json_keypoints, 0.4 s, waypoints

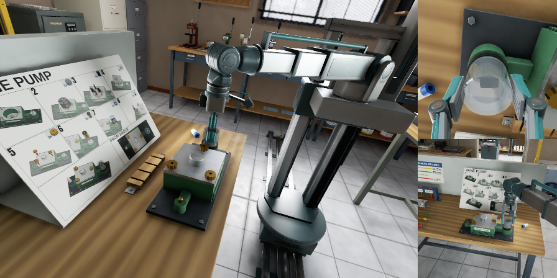R 512 -500 89, -1 -1 -100, 98 20 -1, 51. Base. Camera 1087 -390 411, -85 -17 -51, -26 96 12
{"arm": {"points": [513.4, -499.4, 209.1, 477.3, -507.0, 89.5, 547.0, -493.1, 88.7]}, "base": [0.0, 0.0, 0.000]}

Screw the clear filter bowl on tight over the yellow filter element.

{"arm": {"points": [513.6, -499.4, 208.2, 489.9, -474.1, 88.3, 534.6, -525.9, 88.1]}, "base": [0.2, 0.0, 0.000]}
